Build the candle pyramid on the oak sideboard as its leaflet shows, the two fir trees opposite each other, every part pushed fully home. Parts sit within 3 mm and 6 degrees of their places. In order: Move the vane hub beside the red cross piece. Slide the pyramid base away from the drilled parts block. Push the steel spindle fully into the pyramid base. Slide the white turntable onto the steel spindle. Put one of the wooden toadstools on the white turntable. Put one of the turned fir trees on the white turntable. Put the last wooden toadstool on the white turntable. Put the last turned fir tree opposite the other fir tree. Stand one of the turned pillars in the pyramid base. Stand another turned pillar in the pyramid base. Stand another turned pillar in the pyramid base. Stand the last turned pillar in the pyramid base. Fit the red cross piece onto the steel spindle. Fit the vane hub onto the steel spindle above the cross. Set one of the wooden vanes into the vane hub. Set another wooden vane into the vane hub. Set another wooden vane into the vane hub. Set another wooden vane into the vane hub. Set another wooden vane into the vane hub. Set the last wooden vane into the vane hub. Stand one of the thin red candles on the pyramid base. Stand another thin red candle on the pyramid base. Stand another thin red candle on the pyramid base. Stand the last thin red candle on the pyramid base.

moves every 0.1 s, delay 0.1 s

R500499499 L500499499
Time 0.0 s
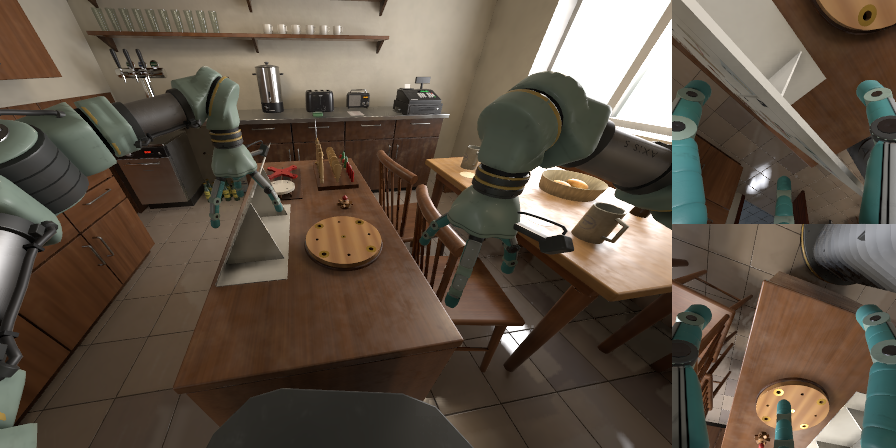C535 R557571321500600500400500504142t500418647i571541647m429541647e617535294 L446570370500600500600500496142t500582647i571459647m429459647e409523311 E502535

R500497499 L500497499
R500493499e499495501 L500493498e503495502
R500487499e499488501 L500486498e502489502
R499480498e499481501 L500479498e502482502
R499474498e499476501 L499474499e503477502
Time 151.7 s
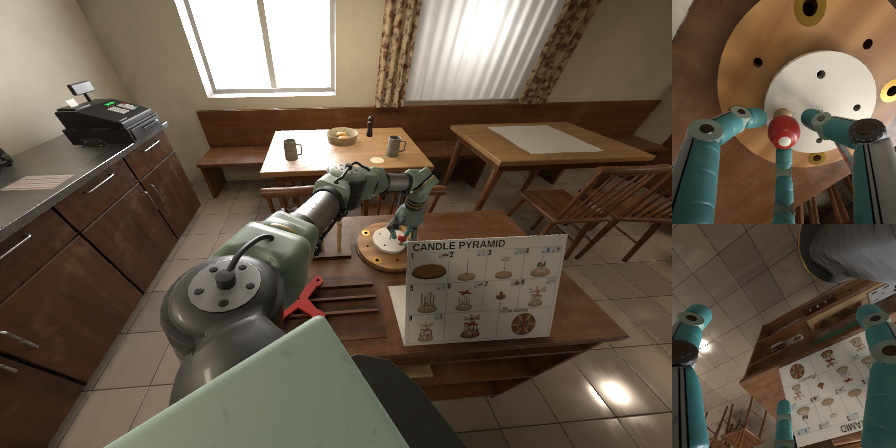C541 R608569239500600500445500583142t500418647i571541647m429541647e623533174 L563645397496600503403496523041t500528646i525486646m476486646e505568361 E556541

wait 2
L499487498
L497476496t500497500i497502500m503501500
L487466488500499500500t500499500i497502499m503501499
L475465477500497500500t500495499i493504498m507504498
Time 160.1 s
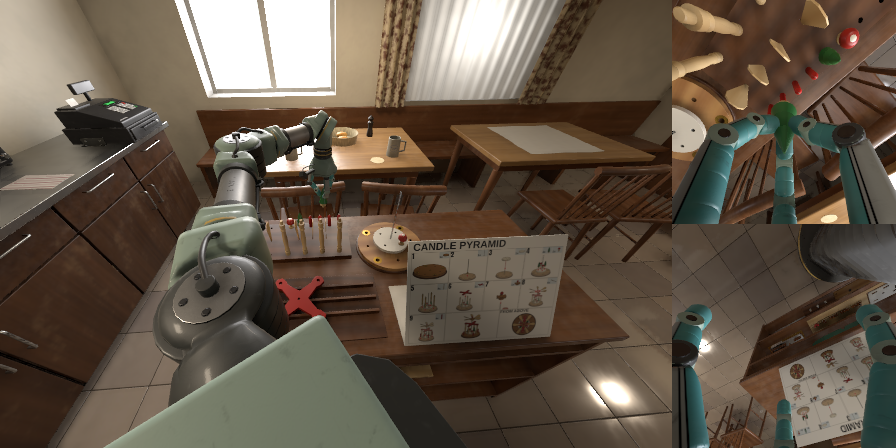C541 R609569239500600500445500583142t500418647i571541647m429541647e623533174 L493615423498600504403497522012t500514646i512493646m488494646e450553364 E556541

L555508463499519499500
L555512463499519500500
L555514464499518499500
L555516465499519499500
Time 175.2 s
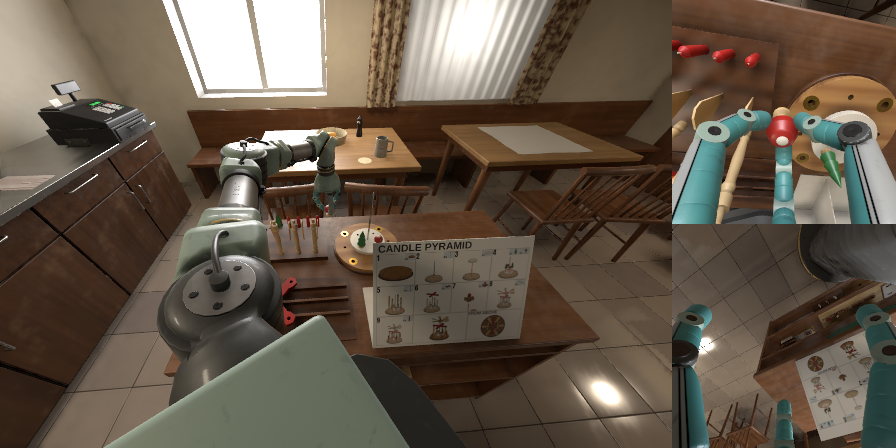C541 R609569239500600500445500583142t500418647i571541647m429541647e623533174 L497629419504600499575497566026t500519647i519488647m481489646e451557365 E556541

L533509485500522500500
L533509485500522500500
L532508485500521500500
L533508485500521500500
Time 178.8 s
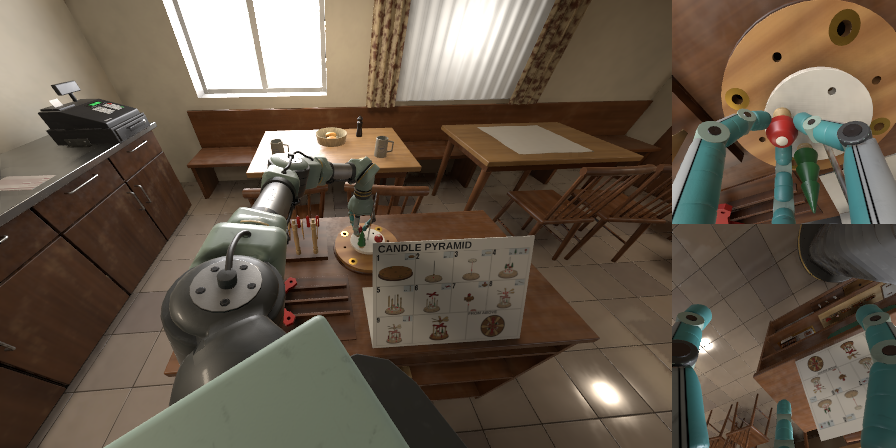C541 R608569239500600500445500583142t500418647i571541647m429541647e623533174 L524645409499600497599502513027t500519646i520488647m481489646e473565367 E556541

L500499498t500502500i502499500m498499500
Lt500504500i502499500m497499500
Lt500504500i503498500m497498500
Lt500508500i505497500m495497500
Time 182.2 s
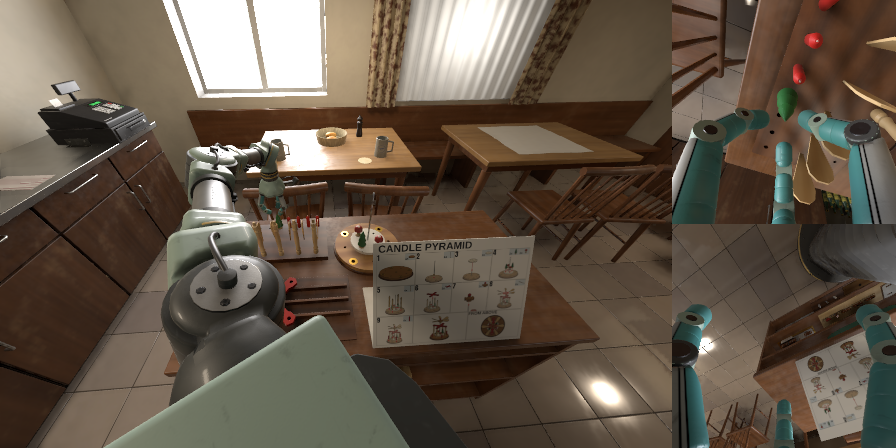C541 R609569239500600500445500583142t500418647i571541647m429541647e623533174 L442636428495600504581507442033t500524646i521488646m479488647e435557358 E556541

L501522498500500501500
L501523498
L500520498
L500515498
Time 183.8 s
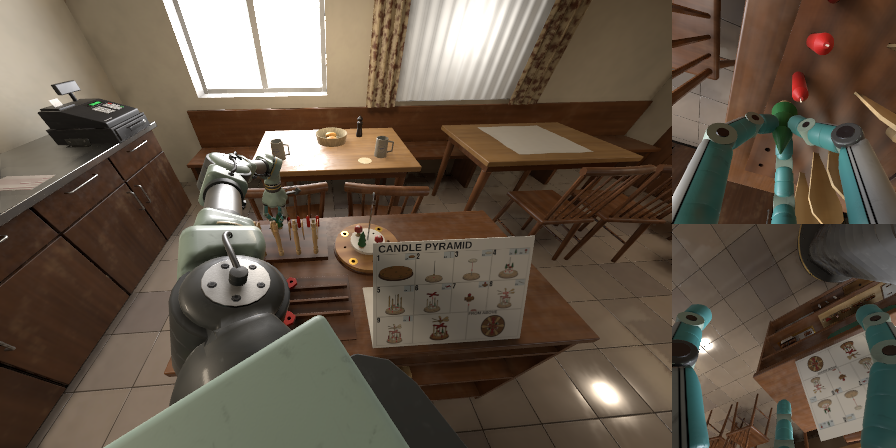C541 R609569239500600500445500583142t500418647i571541647m429541647e624533174 L443648428494600504581507442012t500513646i513493646m488493646e440562360 E556541

hold
hold
L499490498
L500482499
L501468502500501500500
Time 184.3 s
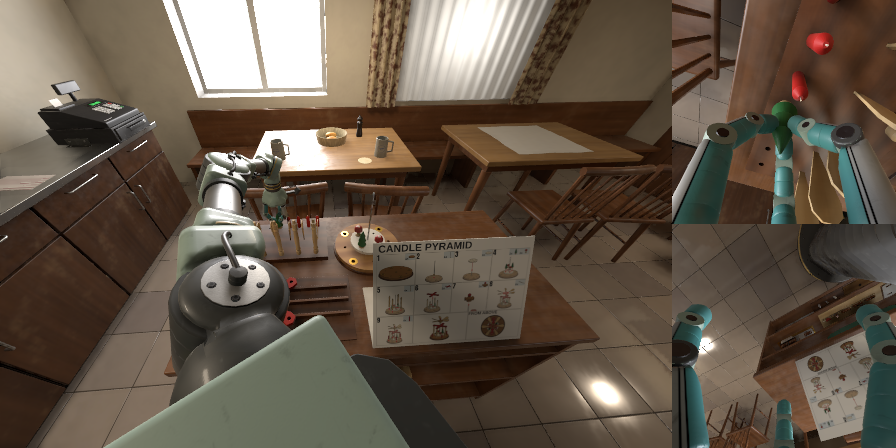C541 R609569239500600500445500583142t500418647i571541647m429541647e623533174 L442646428494600504581507442012t500513646i513493646m488493646e439562360 E556541

L504457505500502500500
L512449510500504500500
L523449514500506500500
Re500500503 L540460513500507500500e531490513
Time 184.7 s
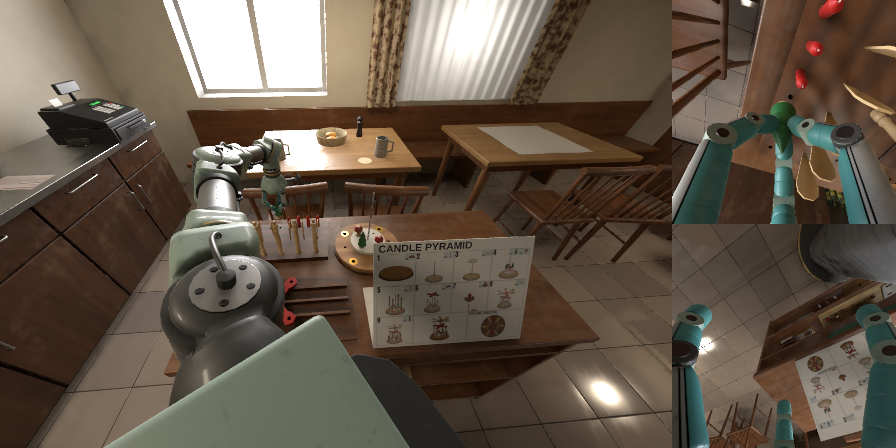C541 R609569239500600500445500583142t500418647i571541647m429541647e624533174 L445632431494600504579507439012t500513646i513493646m488493646e437558360 E556541

L554473509500507501500
L563484504500506501500
L566491500500505501500
L566497496500504500500
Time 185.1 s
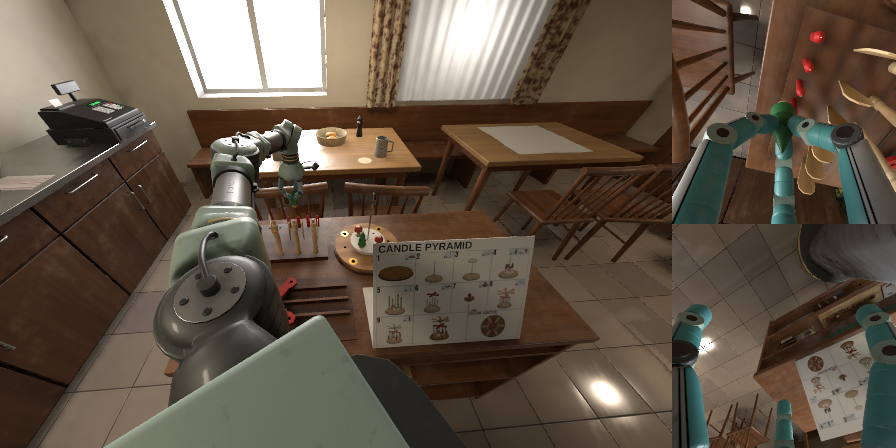C541 R609569239500600500445500583142t500418647i571541647m429541647e623533174 L463623434494600504574508433012t500513646i513493646m488493646e447554363 E556541

L566502493500505500500
L565505490500504500500
L565506487500504500500
L565506485500504500500
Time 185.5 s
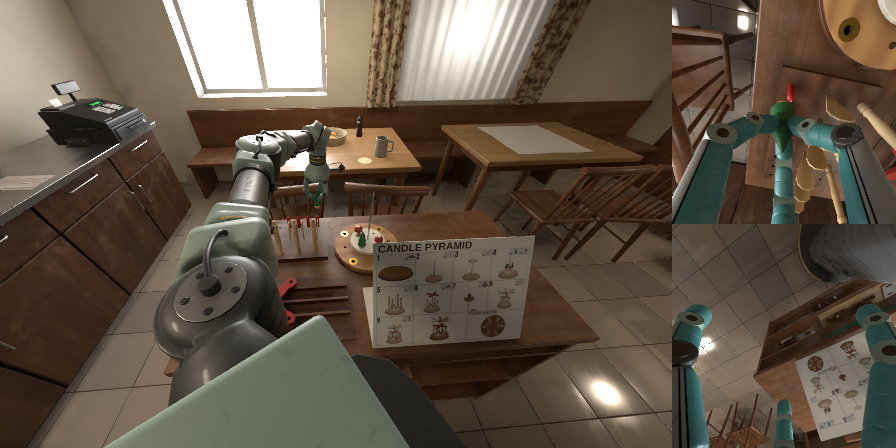C541 R609569239500600500445500583142t500418647i571541647m429541647e623533174 L487624432494600504570508429012t500513646i513493646m488493646e458554366 E556541

L564507483500504500500
L563508480500504500500
L562508477500504499500
L561508473500504499500
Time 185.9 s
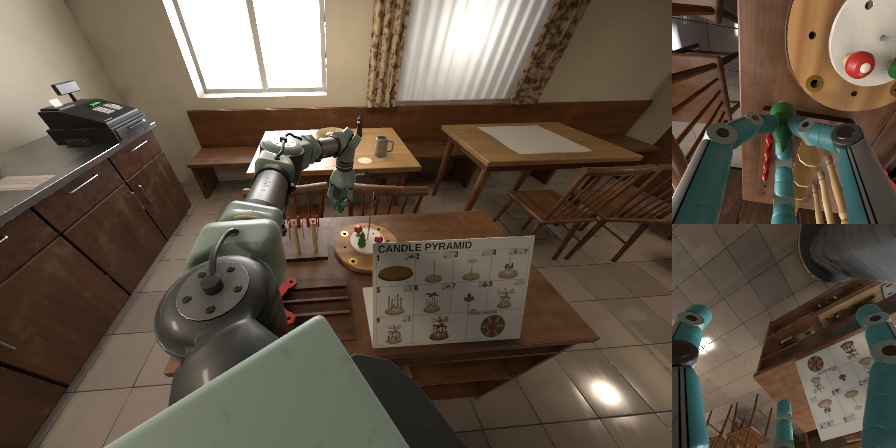C541 R608569239500600500445500583142t500418647i571541647m429541647e623533174 L510628427493600505567508426012t500513646i513493646m488493646e470556368 E556541

L559508470500504500500
L556508466500504500500i489507494
L552508465500504500500
L541511471
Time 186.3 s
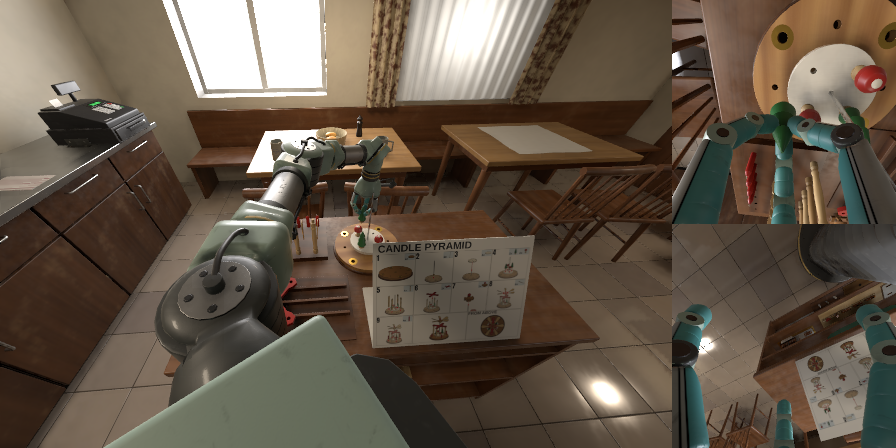C541 R608569239500600500445500583142t500418647i571541647m429541647e623533174 L530631416494600505563508423012t500513646i513493646m488493646e481557367 E556541

L528513479500502500500
L514510488
hold
hold
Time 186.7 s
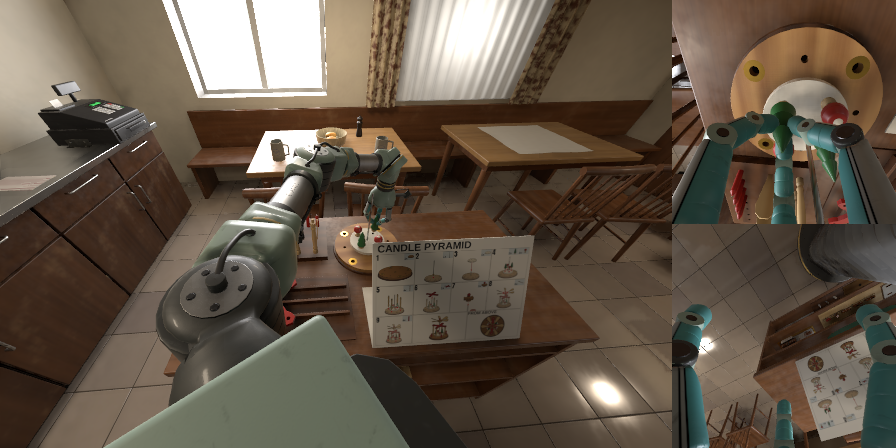C541 R608569239500600500445500583142t500418647i571541647m429541647e623533174 L540636410493600505561508421012t500513646i513493646m488493646e487559367 E556541

hold
hold
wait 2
L497499498499500498500
L495500499498500496500
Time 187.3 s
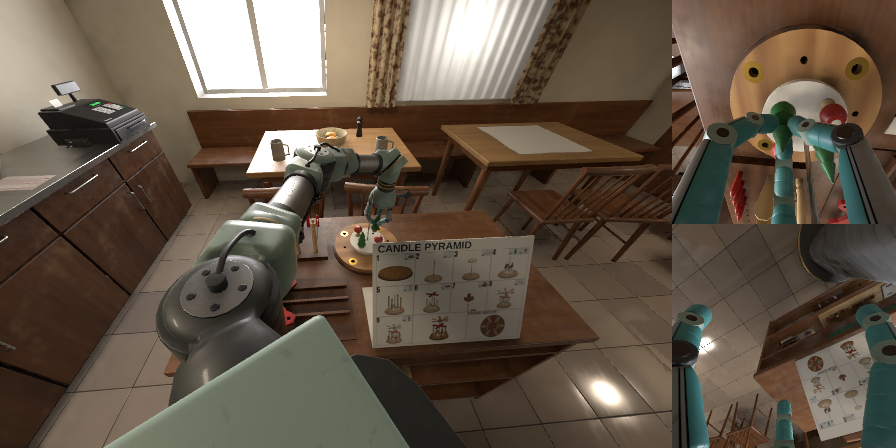C541 R608569239500600500445500583142t500418647i571541647m429541647e623533174 L540636410494600505561508421012t500513646i513493646m488493646e488560367 E556541

L494502499498500496500
L496504499
L499505498
L500504498
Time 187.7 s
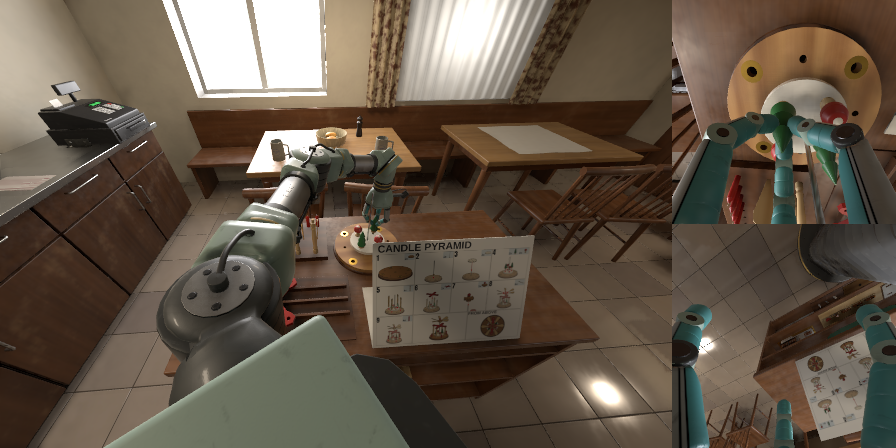C541 R608569239500600500445500583142t500418647i571541647m429541647e623533174 L539637410498600503561503421012t500513646i513493646m488493646e485561367 E556541

L500503498
L499503498
hold
hold
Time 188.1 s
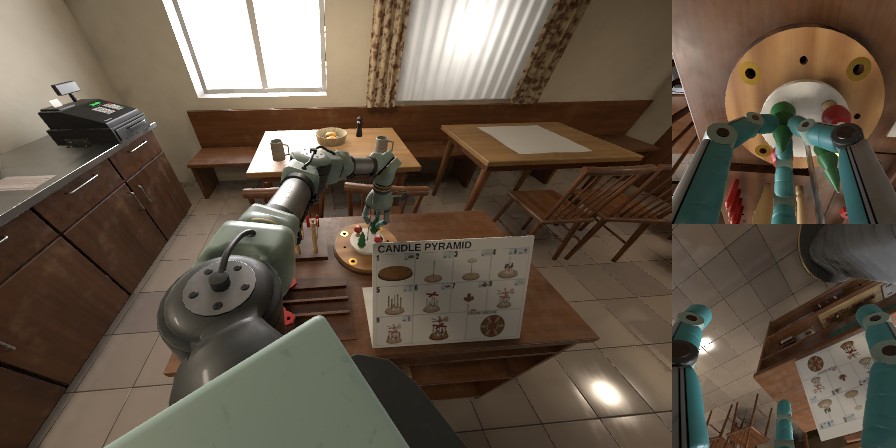C541 R608569239500600500445500583142t500418647i571541647m429541647e623533174 L539639410498600503561503421012t500513646i513493646m488493646e485562367 E556541

hold
hold
L500500499
L500502499
L500502498
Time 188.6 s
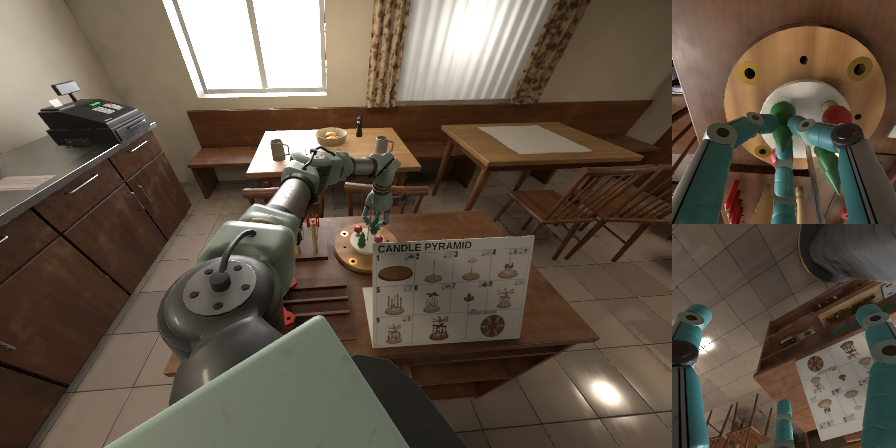C541 R608569239500600500445500583142t500418647i571541647m429541647e623533174 L539639410498600503561503421012t500513646i513493646m488493646e485562367 E556541

L499501498t500494497i491505496m508505496
L499500498t500498499i497502499m503502499
Lt500501500i501500500m499500500
Lt500502500i502499500m498499500
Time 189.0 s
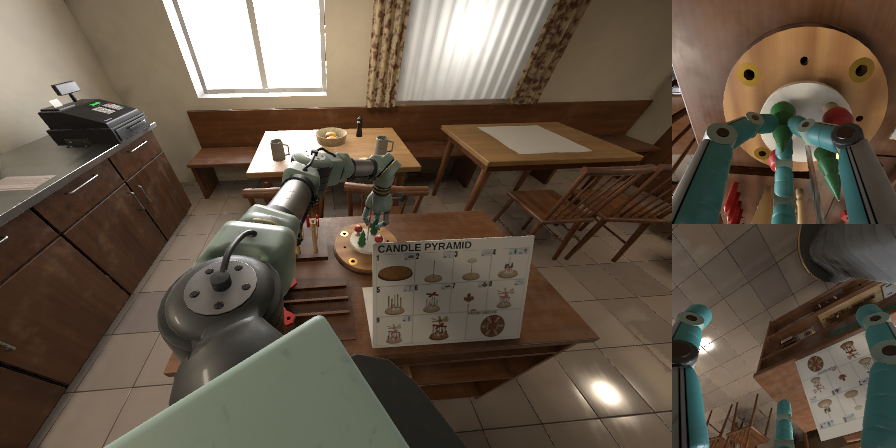C541 R608569239500600500445500583142t500418647i571541647m429541647e623533174 L539640410498600503561503421012t500513646i513493646m488493646e486563367 E556541

Lt500503500i503498500m497498500
Lt500504500i503498500m496498500
Lt500507500i506496500m494496500
hold
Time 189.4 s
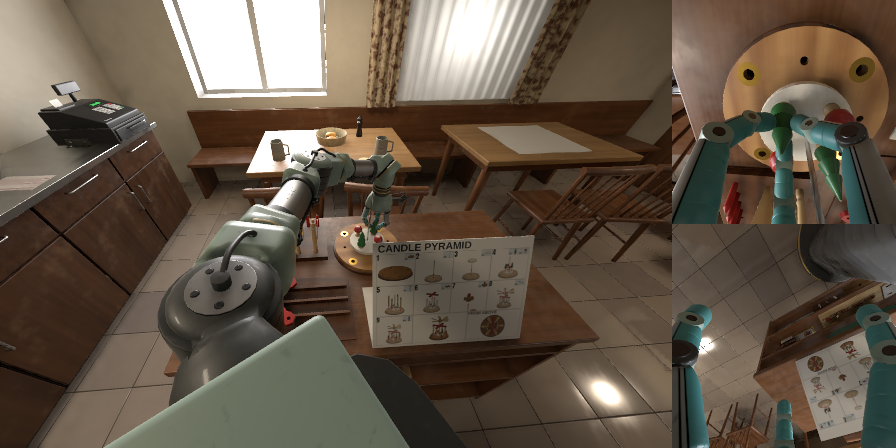C541 R608569239500600500445500583142t500418647i571541647m429541647e623533174 L539641410498600503561503421019t500517646i516491646m485492646e486563367 E556541

Li502498500
hold
hold
Lt500501501
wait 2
L500486499
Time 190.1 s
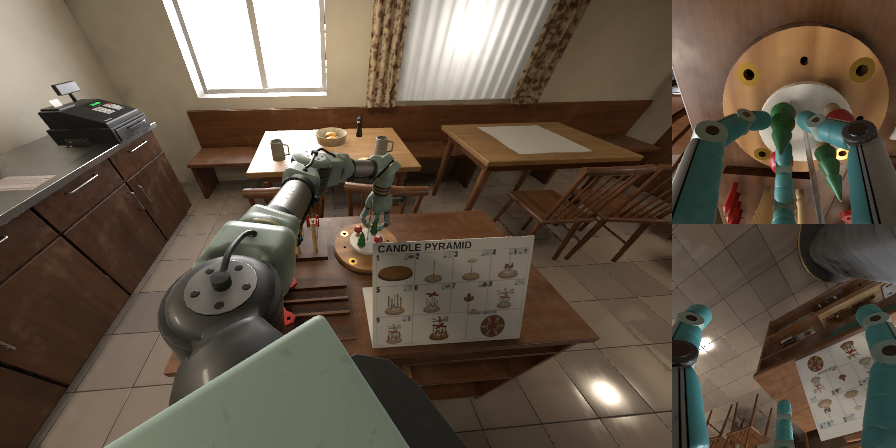C541 R608569239500600500445500583142t500418647i571541647m429541647e623533174 L539641410498600503561503421030t500523647i520488646m480488646e486563367 E556541

L501475501
L510465510
L518465520
L523470524
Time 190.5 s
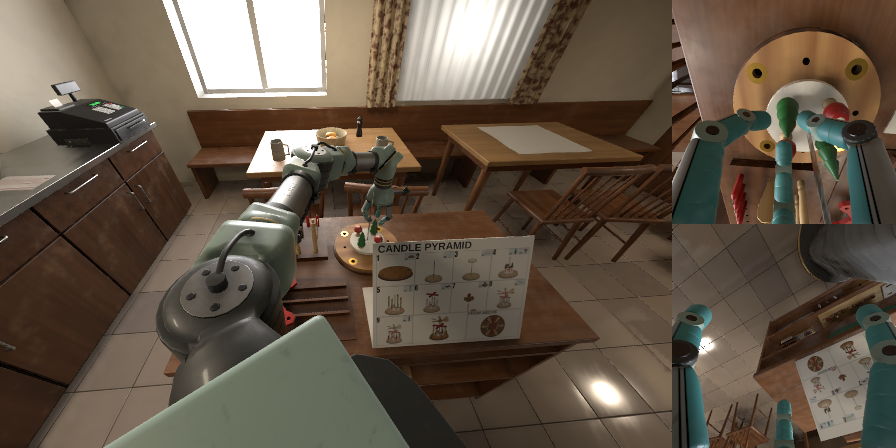C541 R608569239500600500445500583142t500418647i571541647m429541647e623533174 L541633412498600503561503421030t500523647i520488646m480488646e487560367 E556541

L520477520
L511486511
L504492503
hold
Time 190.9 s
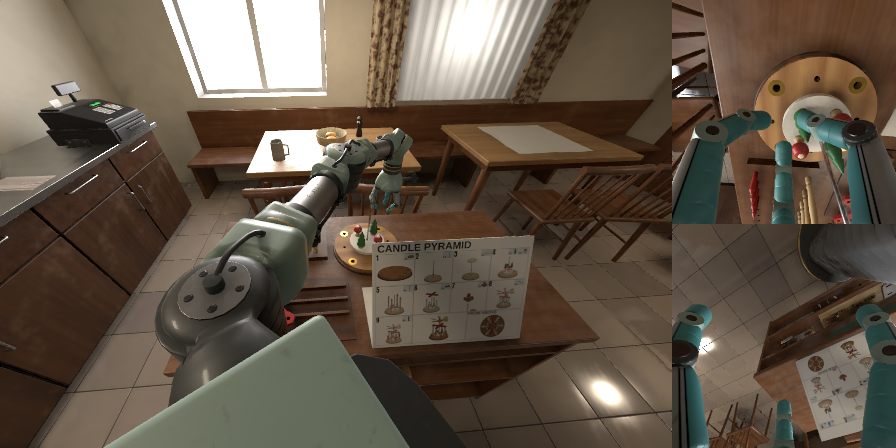C541 R608569239500600500445500583142t500418647i571541647m429541647e622533174 L547626419498600502561503421030t500523647i520488646m480488646e504558363 E556541

hold
hold
hold
hold
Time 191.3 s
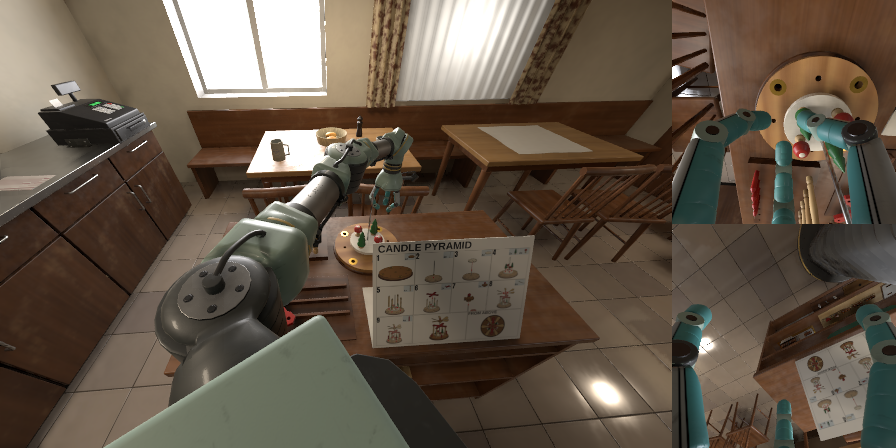C541 R608569239500600500445500583142t500418647i571541647m429541647e623533174 L547626420498600503561503421030t500523647i520488646m480488646e505558362 E556541

hold
L499499496
hold
hold
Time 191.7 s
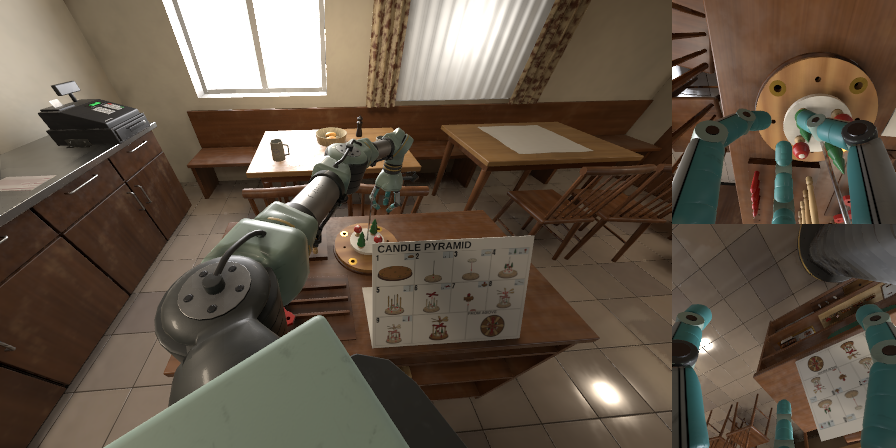C541 R608569239500600500445500583142t500418647i571541647m429541647e623533174 L547626419498600503561503421030t500523647i520488646m480488646e505558362 E556541

hold
hold
hold
B502498506
B505494517
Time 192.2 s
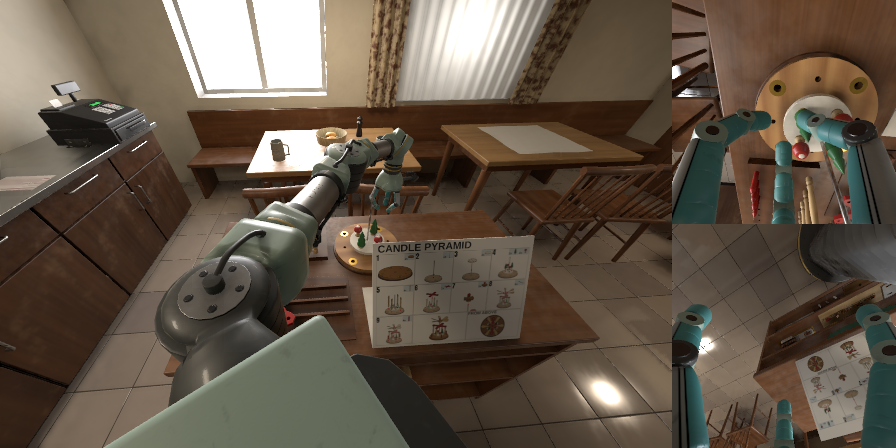C541 R608569239500600500445500583142t500418647i571541647m429541647e623533174 L547626419498600503561503421030t500523647i520488646m480488646e505558363 E556541

B508490530
B512487541
B515484551
B518481561
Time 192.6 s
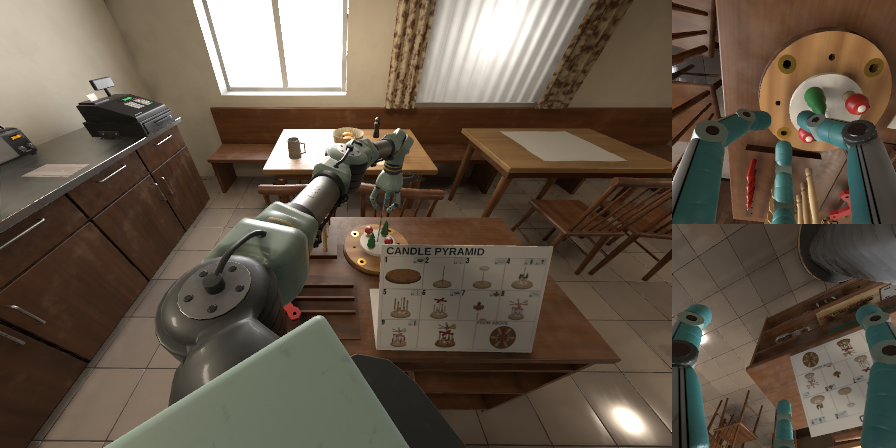C541 R609569239500600500445500583142t500418647i571541647m429541647e621533172 L548626419498600503561503421030t500523647i520488646m480488646e507558363 E556541

B520478569
B522476574
B523476578
B524476580
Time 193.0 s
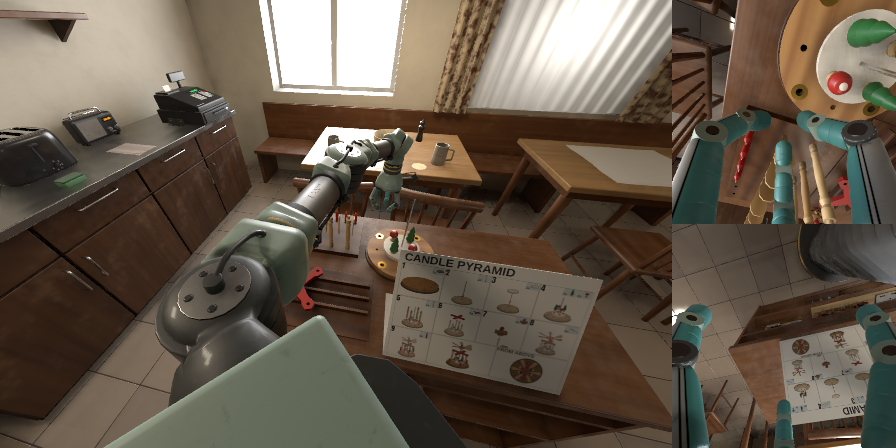C541 R608569239500600500445500583142t500418647i571541647m429541647e620533171 L547626419498600503561503421030t500523647i520488646m480488646e507558363 E556541

B524475580
B523475577
B521477573
B520479567
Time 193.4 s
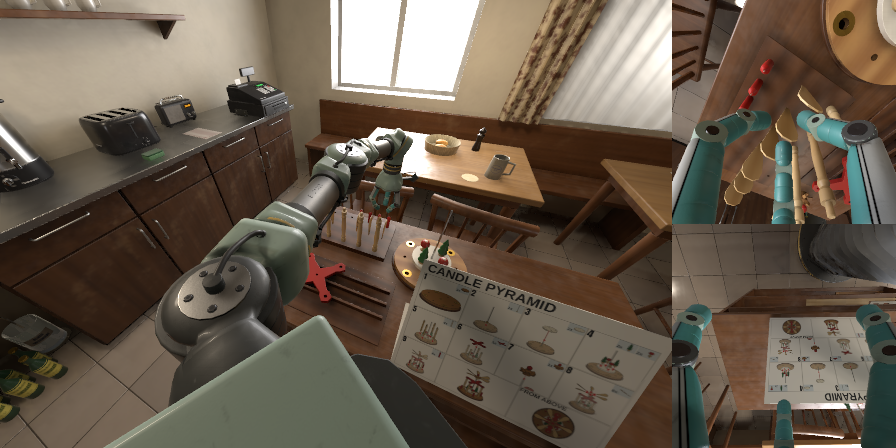C541 R608569239500600500445500583142t500418647i571541647m429541647e620533171 L547626419498600503561503421030t500523647i520488646m480488646e506558363 E556541

B517482560
B514485550
B511488539
B508491527
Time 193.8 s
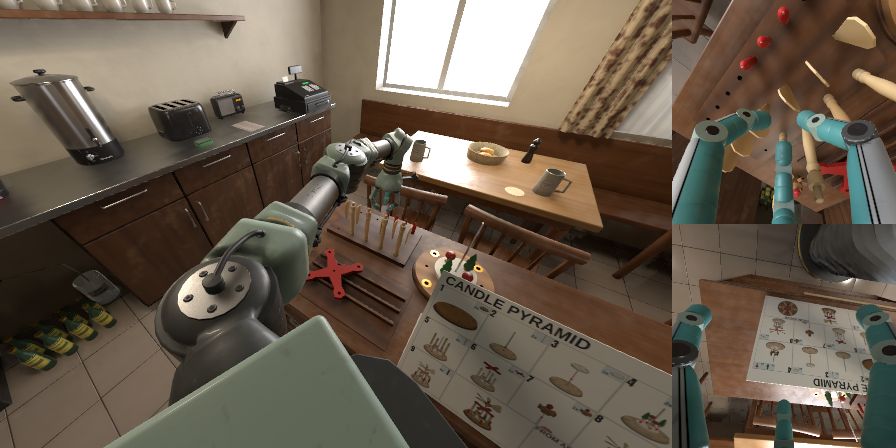C541 R608569239500600500445500583142t500418647i571541647m429541647e621533172 L547626419498600503561503421030t500523647i520488646m480488646e505558363 E556541

B504495515
hold
hold
hold
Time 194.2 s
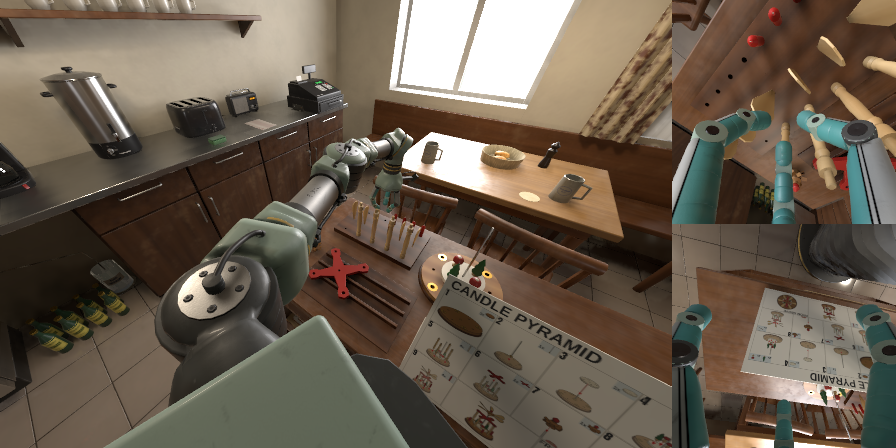C541 R608569238500600500445500583142t500418647i571541647m429541647e622533174 L547626419498600503561503421030t500523647i520488646m480488646e504557363 E556541

hold
hold
hold
hold
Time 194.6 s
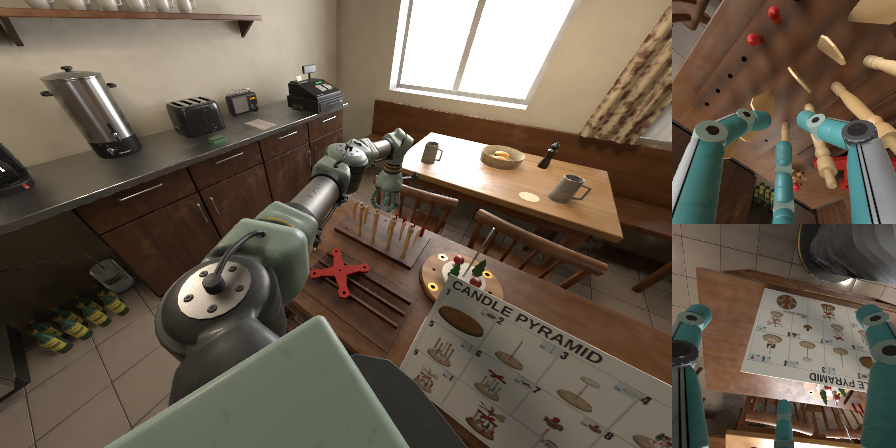C541 R608569239500600500445500583142t500418647i571541647m429541647e623533174 L547626419498600503561503421030t500523647i520488646m480488646e505558362 E556541

hold
hold
E498500
E481502
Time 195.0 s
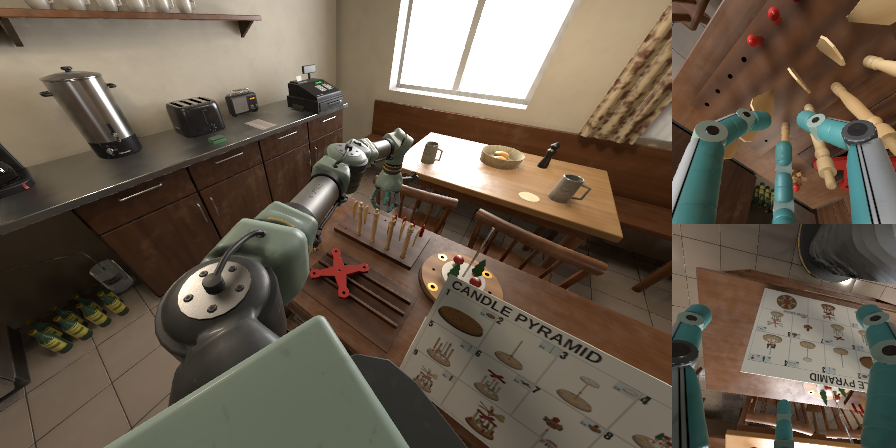C541 R608569239500600500445500583142t500418647i571541647m429541647e623533174 L547626419498600503561503421030t500523647i520488646m480488646e504558363 E556541

E454505
E426509
E414510
E424509
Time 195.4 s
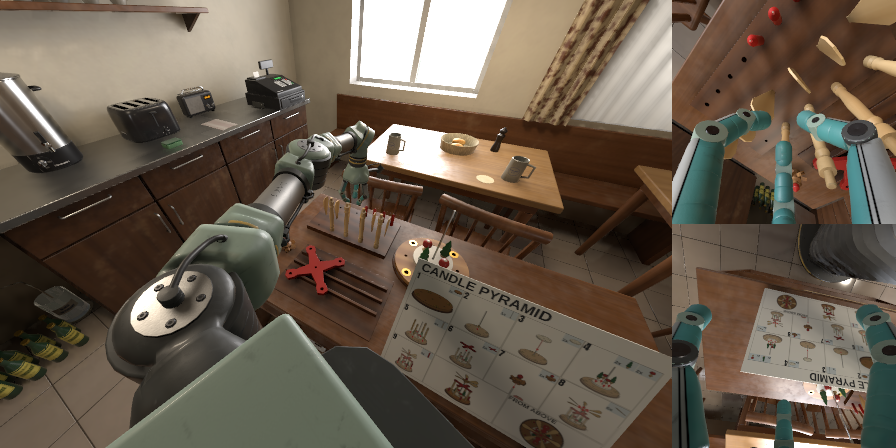C543 R604568259500600500429500571142t500418647i571541647m429541647e631533199 L510625425497600502576503435030t500523647i520488646m480488646e479557361 E545543

hold
hold
hold
hold
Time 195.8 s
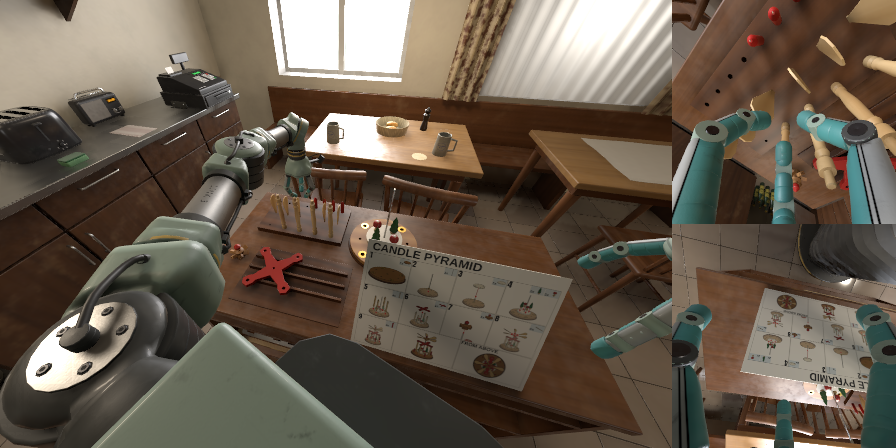C544 R596568281500600500416500554142t500418647i571541647m429541647e635532227 L468625423497600501588503452030t500523647i520488646m480488646e452557353 E533544

hold
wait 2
L503488495500502500500
L506477492500504500500
L504464486500509499500
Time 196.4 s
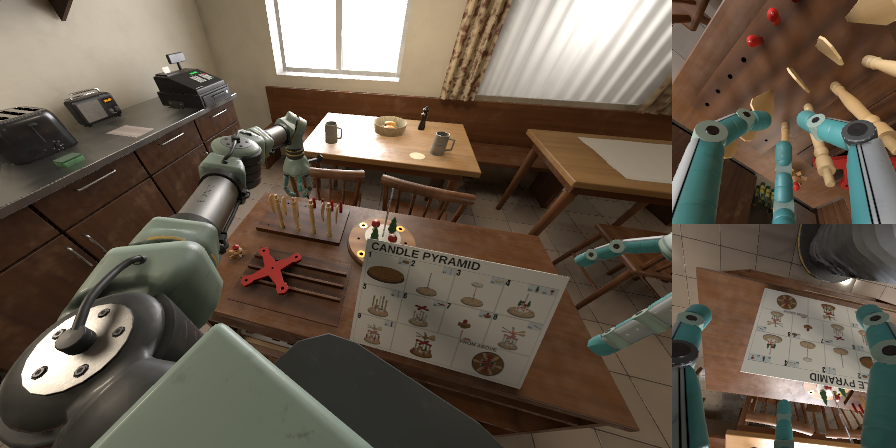C544 R596568281500600500416500554142t500418647i571541647m429541647e635532228 L468623422497600501587503451030t500523647i520488646m480488646e451556353 E533544

R500499498 L498460478499513499500
L489468467499516498500
L485482460498517498500
L486499464498513498500
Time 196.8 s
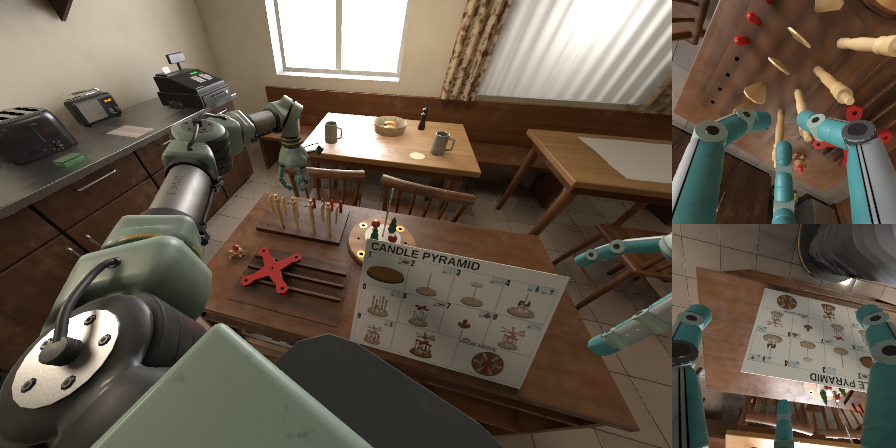C544 R596568281500600500416500554142t500418647i571541647m429541647e635532228 L467611415499600501578502438030t500523647i520488646m480488646e438548351 E533544

L493508475499509499500
L499509487
hold
hold
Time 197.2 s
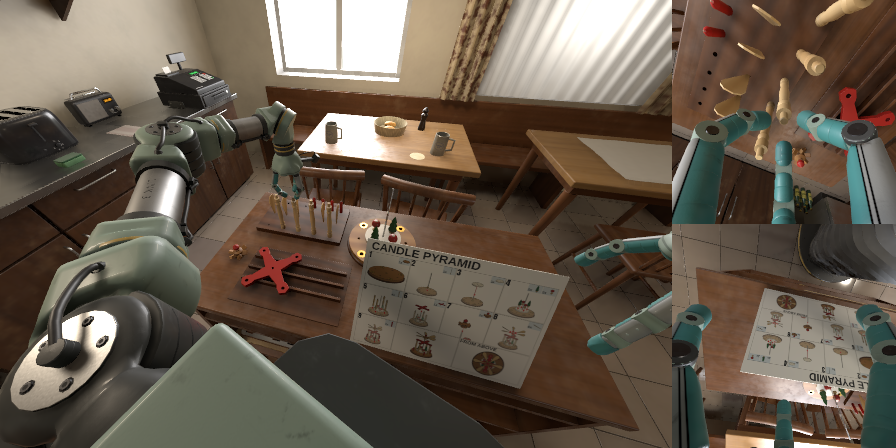C544 R596568281500600500416500554142t500418647i571541647m429541647e635532228 L465614407500600501571501430030t500523647i520488646m480488646e426547348 E533544

hold
L499498497
hold
hold
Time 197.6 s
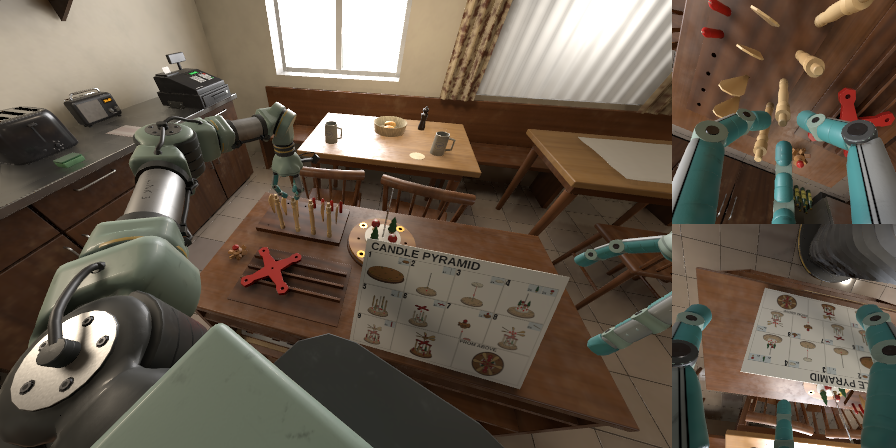C544 R596568281500600500416500554142t500418647i571541647m429541647e635532228 L464614406500600500572500430030t500523647i520488646m480488646e425548347 E533544

hold
hold
L501498499
L500498500
hold
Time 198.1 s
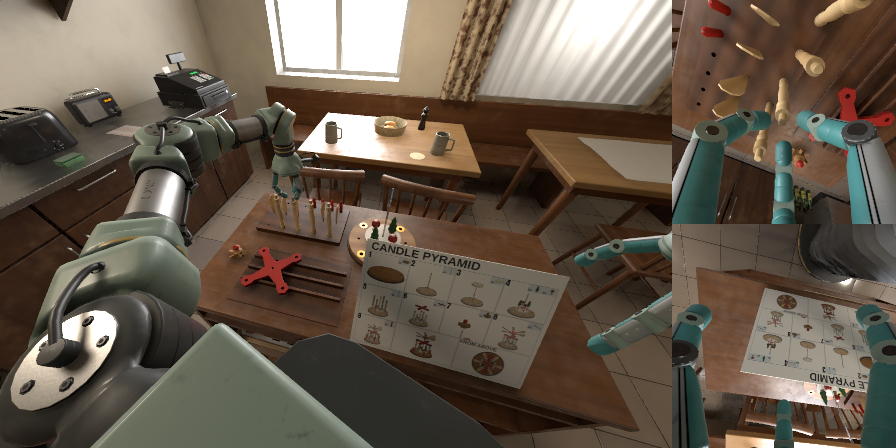C544 R596568281500600500416500554142t500418647i571541647m429541647e635532228 L464614407500600500572500430030t500523647i520488646m480488646e425548347 E533544

hold
hold
L500507498
L500517498499500500500
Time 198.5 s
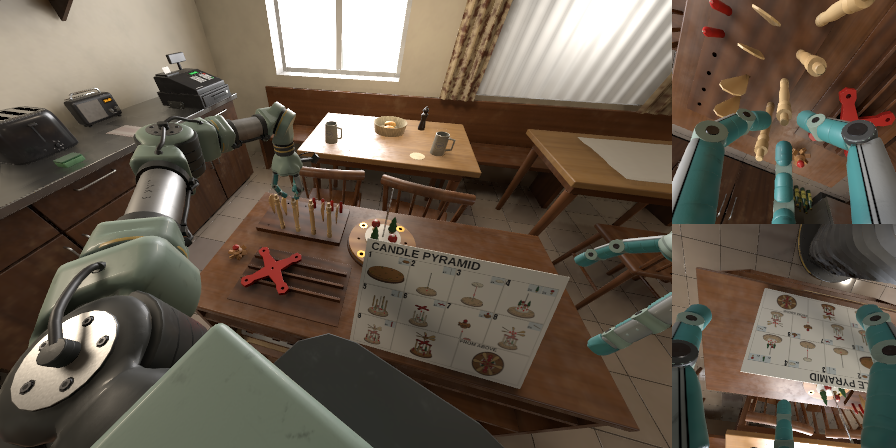C544 R596568281500600500416500554142t500418647i571541647m429541647e635532228 L464614407500600500572500430030t500523647i520488646m480488646e426548348 E533544

L500525498
L501528499
L501528498
L500527498
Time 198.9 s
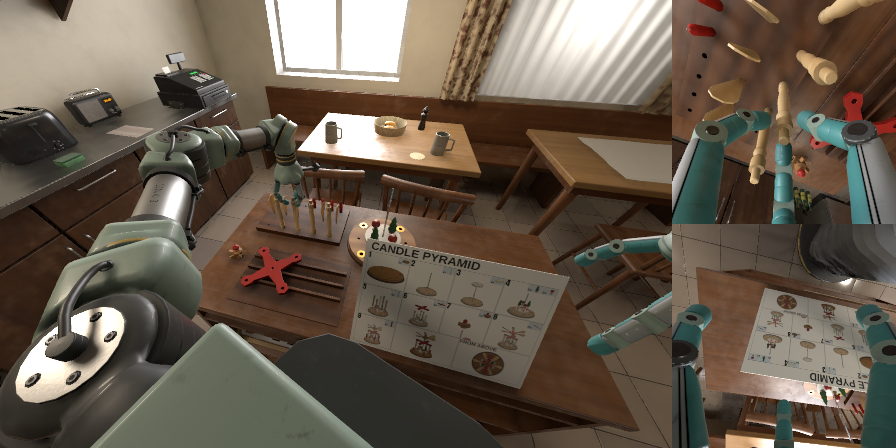C544 R596568281500600500416500554142t500418647i571541647m429541647e635532228 L464623407500600499571500430030t500523647i520488646m480488646e427551348 E533544

L500522498
L500517498
L500509498
hold
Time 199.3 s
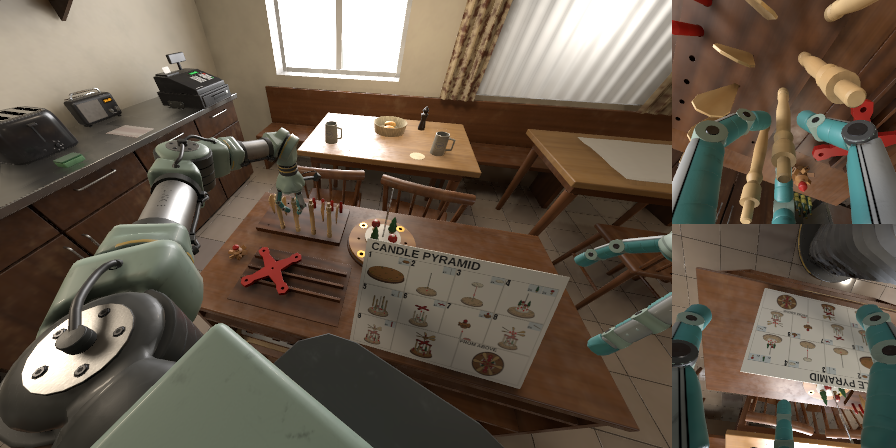C544 R596568281500600500416500554142t500418647i571541647m429541647e635532228 L465631407500600499572500430030t500523647i520488646m480488646e428556348 E533544

hold
Lt500495500i498502501m503502501
Lt500488500i491505501m510506501
Li490506500m510506500
Lt500496499i495503498m505503498
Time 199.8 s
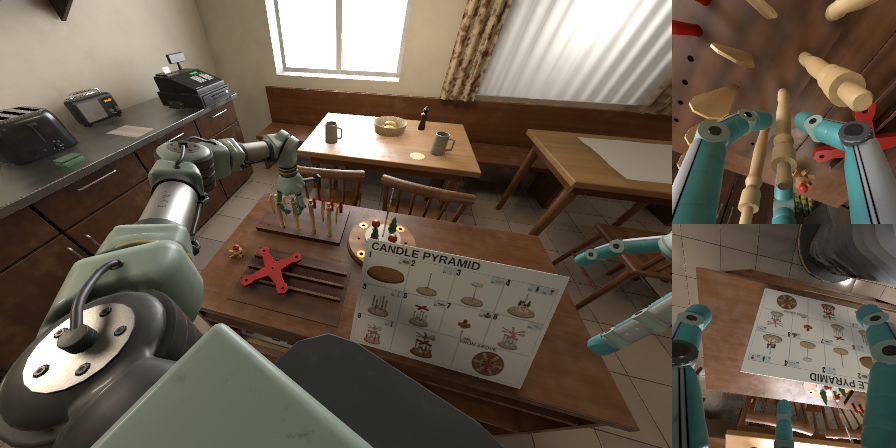C544 R596568281500600500416500554142t500418647i571541647m429541647e635532228 L464632407500600499572500430024t500518647i518490647m483490647e428557348 E533544

Lt500493497i491505495m509505495
Lt500489494i487507492m514508492
Lt500488494i486508492m514508492
hold
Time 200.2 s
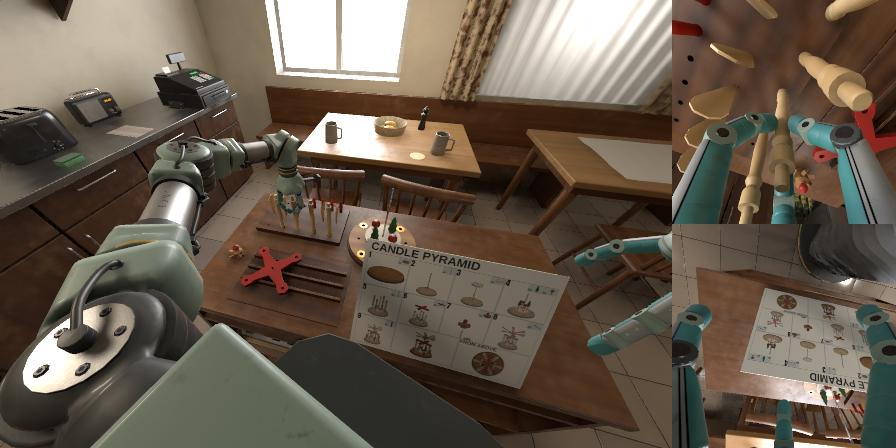C544 R596568281500600500416500554142t500418647i571541647m429541647e635532228 L464632407500600499572500430013t500513646i514492646m487493647e428557348 E533544

Lt500490495
hold
hold
L500492499
L500484498
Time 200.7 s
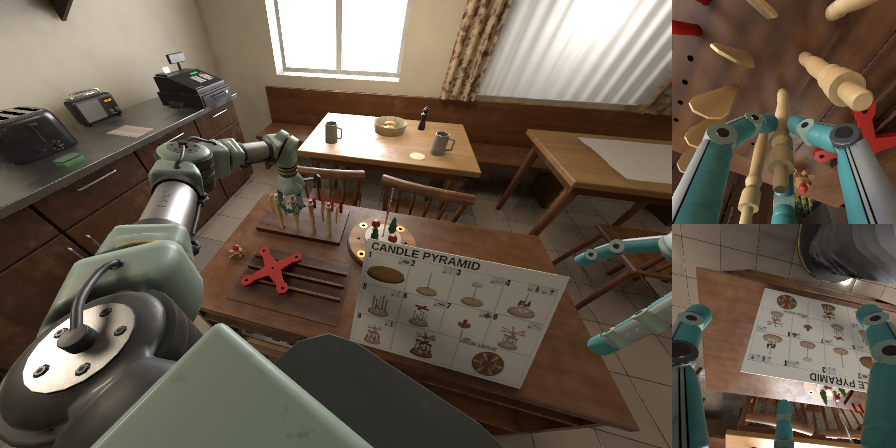C544 R596568281500600500416500554142t500418647i571541647m429541647e635532228 L464632407500600499572500430013t500512646i514492646m487493646e428557348 E533544

L501474497
L503467492
L510463480500499500500
L519462467500498500500
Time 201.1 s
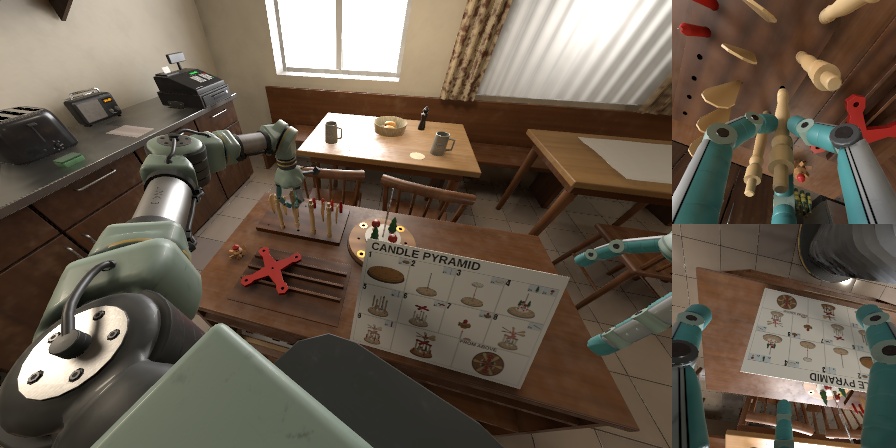C544 R596568281500600500416500554142t500418647i571541647m429541647e635532228 L465623406500600500572500430013t500512646i514492646m487493646e426553348 E533544

L531466461500498500500
L542472463500497500500
L552481471500497500500
L559488480499497500500
